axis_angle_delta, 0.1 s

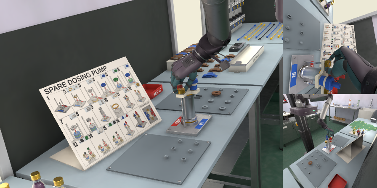R 485 52 966, 38 -33 -86, 65 76 0, 12, tips 14 28 124, 16 66 126, 6 44 72, -10 40 65, -21 40 58. Base. Camera -13 1119 1369, 50 -80 -32, -86 -49 -13

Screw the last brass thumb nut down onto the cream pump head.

position: 0.1 0.1 0.0; rotation: 0.00 0.00 -1.00 30.5; gripper: 0.0; thumb: 0.3 1.3 -0.3; index: 0.2 -1.5 -0.4; middle: 0.0 0.0 -0.3; ring: 0.0 0.0 -0.3; little: 0.1 0.0 -0.3
base: 0.0 0.0 0.0
